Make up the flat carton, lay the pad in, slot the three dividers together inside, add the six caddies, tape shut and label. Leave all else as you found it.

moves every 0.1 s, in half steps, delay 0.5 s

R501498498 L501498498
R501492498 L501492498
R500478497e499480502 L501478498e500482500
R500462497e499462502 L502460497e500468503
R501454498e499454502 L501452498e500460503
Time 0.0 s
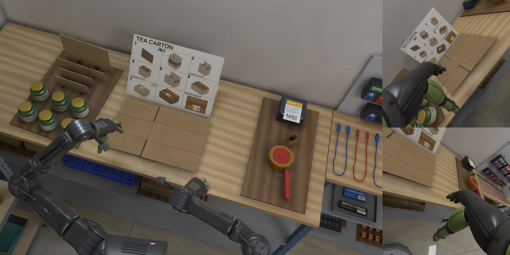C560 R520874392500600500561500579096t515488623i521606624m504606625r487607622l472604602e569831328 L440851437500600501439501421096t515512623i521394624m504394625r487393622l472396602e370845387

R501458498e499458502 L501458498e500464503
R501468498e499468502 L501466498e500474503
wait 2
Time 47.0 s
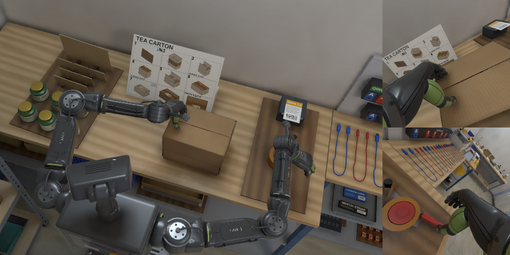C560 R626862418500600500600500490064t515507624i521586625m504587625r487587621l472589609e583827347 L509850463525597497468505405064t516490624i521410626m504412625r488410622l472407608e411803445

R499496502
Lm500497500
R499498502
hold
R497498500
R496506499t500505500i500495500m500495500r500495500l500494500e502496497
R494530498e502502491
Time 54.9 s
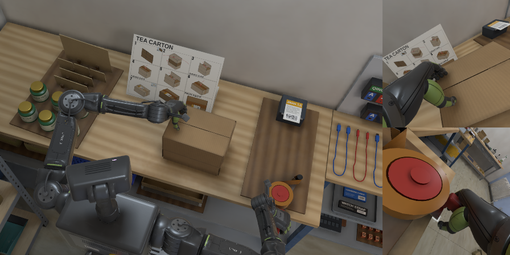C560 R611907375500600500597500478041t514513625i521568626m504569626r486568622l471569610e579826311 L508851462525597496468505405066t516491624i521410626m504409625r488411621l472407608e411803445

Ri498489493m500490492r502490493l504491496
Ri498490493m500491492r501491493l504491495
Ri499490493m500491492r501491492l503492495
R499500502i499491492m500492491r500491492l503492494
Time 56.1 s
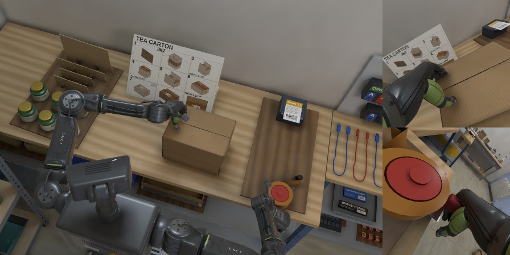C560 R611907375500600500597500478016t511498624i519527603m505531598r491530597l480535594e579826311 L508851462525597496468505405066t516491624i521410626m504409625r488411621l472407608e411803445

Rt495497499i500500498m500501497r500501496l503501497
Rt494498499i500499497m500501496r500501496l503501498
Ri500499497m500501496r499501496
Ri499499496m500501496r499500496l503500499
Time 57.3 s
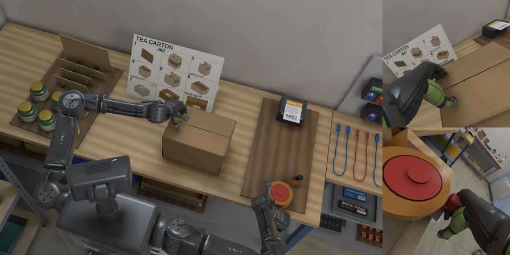C560 R612907374500600500597500478017t508497623i519530597m505529580r492525579l482526582e579826311 L508851462525597496468505405067t516491624i521410626m504409625r488411621l472407608e411803445

Rt504503501i500500496
Ri500500496
Rt501500500i500500496
R497496500
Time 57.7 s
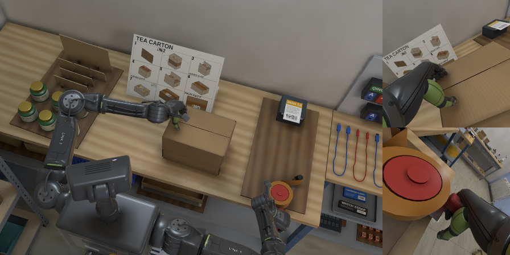C560 R612907375500600500597500478020t507495623i519530592m505530579r492525578l482527581e579826311 L508851462525597496468505405067t516491624i521410626m504409625r488411621l472407608e411803445

hold
hold
hold
Rt495511500i500501497
Rt497521502
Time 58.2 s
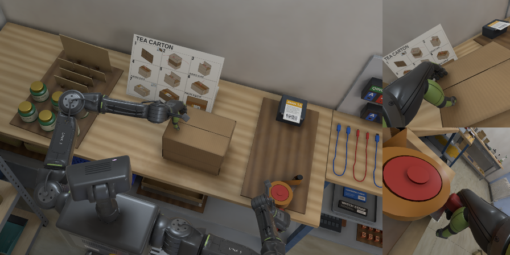C560 R612907374500600500597500478017t511498624i519530586m505530579r492526578l482527581e579826311 L508851462525597496468505405067t516491624i521410626m504409625r488411621l472407608e411803445

Rt498526502i500501496
Rt502526501i500501497
Rt505530495i500501496
Rt503532491
Rt502531489i501500495
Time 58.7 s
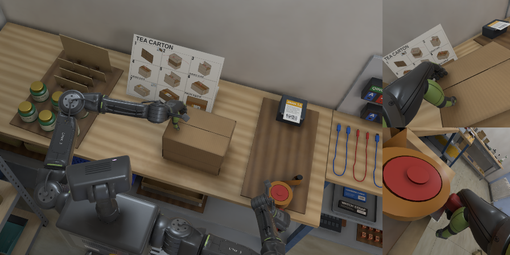C560 R611907374500600500597500478016t510499624i519530584m505530579r492526578l482527581e579826311 L508851462525597496468505405067t516491624i521410626m504409625r488411621l472407608e411803445

Rt504529487
Rt505527485i500500495
Rt505526484
Rt505525482i500499494
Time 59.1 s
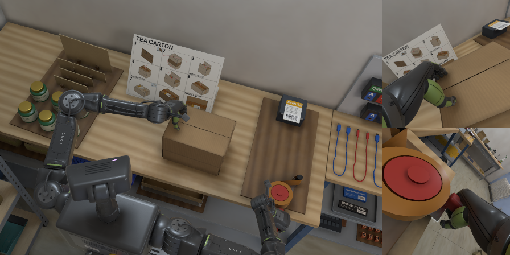C560 R611907374500600500598500478000t509526626i519532580m505531579r492526578l482527581e579826311 L508851462525597496468505405067t516491624i521410626m504409625r488411621l472407608e411803445

Rt500524485i500500495
Rt498523485i500499494m500500494r500502497l501503500
Ri500498493m500499493r500500495l502500496
Rt500521487m501499492
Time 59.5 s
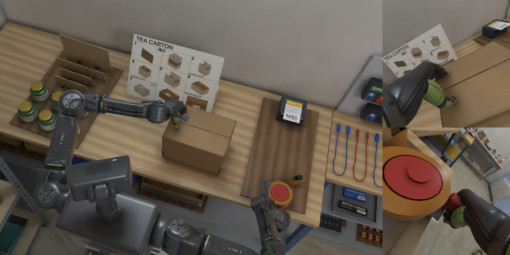C560 R611907374500600500598500478000t512543619i520533579m505533578r492526577l482527581e579826311 L508851462525597496468505405067t516491624i521410626m504409625r488411621l472407608e411803445

Rl503499495
Rt503519489m501498492l502500496
Rt503518489l502500496
Rl502500496
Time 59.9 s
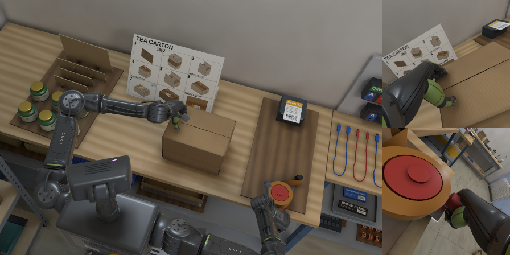C560 R611907374500600500598500478000t513551613i520534578m505535578r492526577l482527581e579826311 L508851462525597496468505405067t516491624i521410626m504409625r488411621l472407608e411803445

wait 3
R498486499
R498472499
R498458499
R497448500e494496478
R503448510505496497500
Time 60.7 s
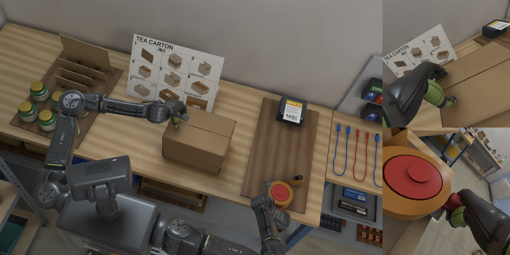C560 R611907374500600500598500478000t510554611i520535578m505537577r492526577l481527577e579826311 L508851462525597496468505405067t516491624i521410626m504409625r488411621l472407608e411803445

R510452526508488493500
R522456550513474487500
R535454576519462482500
R540442598523452474500
